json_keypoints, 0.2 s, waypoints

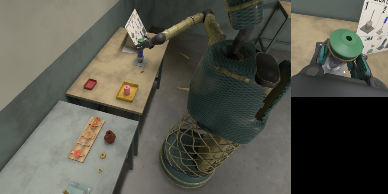R 713 -370 171, 79 -18 -59, -22 -97 0, 55. Base. Camera 205 892 1014, 21 -63 -74, -93 -37 5
{"arm": {"points": [619.3, -348.6, 241.8, 721.8, -333.9, 170.7, 705.1, -406.7, 170.8]}, "base": [0.0, 0.0, 0.000]}

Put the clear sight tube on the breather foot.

{"arm": {"points": [618.6, -349.0, 240.9, 720.5, -337.1, 169.8, 705.1, -404.3, 169.9]}}
